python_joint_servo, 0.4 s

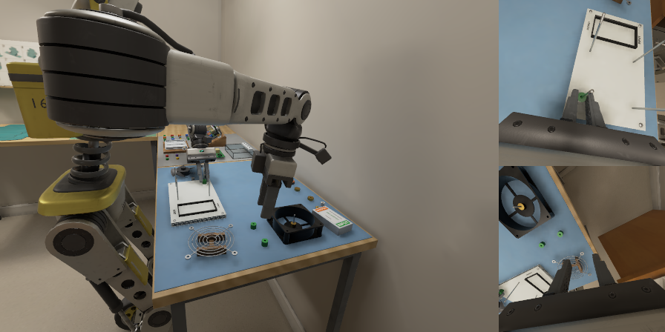R joints 100 74 -106 109 -83 89 48, 366 -349 153, -14 3 -99, -24 -97 0, 40. L joints 82 53 -122 124 -107 27 -17, 302 84 31, 1 -59 -81, -100 -2 0, 15. Torso joints 431. Base. Camera 190 -723 399, 32 88 -36, 94 -33 5
right.servo_j([1.739, 1.290, -1.844, 1.906, -1.453, 1.551, 0.846])
right.gripper.move(0.040)
left.servo_j([1.426, 0.924, -2.138, 2.168, -1.874, 0.464, -0.303])
left.gripper.move(0.015)
torso.move(0.431)
base.move(0.000, 0.000, 0.000)

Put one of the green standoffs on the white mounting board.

right.servo_j([1.698, 1.194, -1.844, 1.916, -1.471, 1.512, 0.819])
right.gripper.move(0.033)
left.servo_j([1.461, 0.945, -2.126, 2.204, -1.842, 0.493, -0.306])
left.gripper.move(0.026)
